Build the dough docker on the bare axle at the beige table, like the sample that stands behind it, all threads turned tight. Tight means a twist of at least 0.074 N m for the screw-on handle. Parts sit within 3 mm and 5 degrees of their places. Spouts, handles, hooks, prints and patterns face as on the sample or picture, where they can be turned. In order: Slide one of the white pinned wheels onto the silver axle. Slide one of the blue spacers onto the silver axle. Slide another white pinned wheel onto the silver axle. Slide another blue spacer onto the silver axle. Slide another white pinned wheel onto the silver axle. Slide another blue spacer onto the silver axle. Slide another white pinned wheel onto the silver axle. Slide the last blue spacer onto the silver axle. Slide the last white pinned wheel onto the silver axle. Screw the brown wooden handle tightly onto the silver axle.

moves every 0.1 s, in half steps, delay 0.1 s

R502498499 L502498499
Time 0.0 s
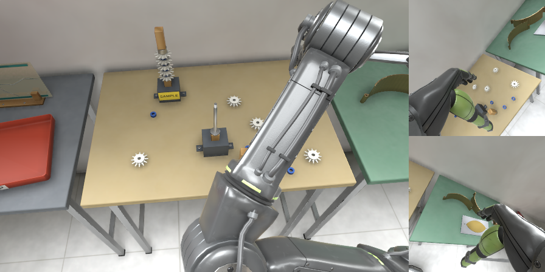C555 R655597344500600500526500596096t515488623i521606624m504606625r487607622l472604602e716570288 L546599343499600500473499404096t515512623i521394624m504394625r487393622l472396602e503592270

B501503503
B504510511
B507520523
B511530534
B514539543
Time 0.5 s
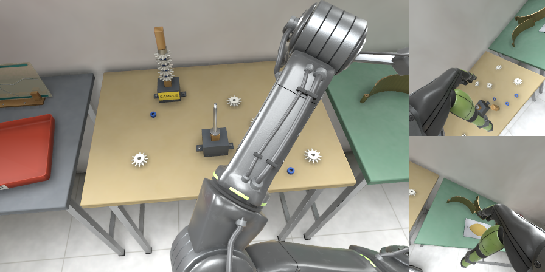C555 R646597348499600500522500598096t515488623i521606624m504606625r487607622l472604602e710570294 L538598342499600500478500402096t515512623i521394624m504394625r487393622l472396602e498593268

B516546551
R497500502 B517551557
B518555561
B518557563
B518557563
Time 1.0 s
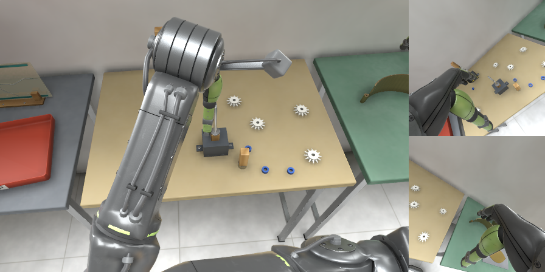C555 R598597365500600499501501600096t515488623i521606624m504606625r487607622l472604602e676570323 L493599337499600499499499400096t515512623i521394624m504394625r487393622l472396602e473593256

B518554561
B517550557
B515544550
B513537542
B510529533
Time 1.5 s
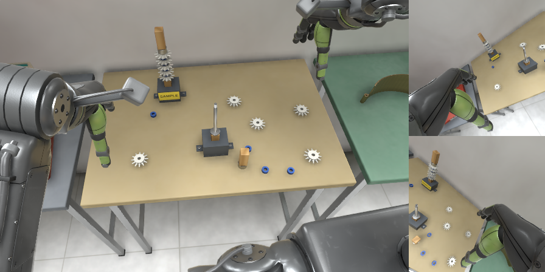C555 R547597371500600499480501598096t515488623i521606624m504606625r487607622l472604602e631570347 L451599321500600499520499402096t515512623i521394624m504394625r487393622l472396602e448592237

B507520522
B503509510
hold
hold
hold
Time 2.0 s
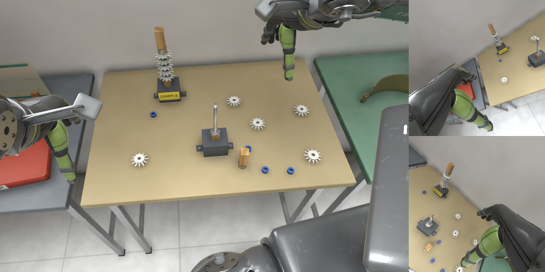C555 R535597370500600500475500597096t515488623i521606624m504606625r487607622l472604602e616570353 L441599315500600499525499403096t515512623i521394624m504394625r487393622l472396602e441592229

hold
hold
hold
hold
hold
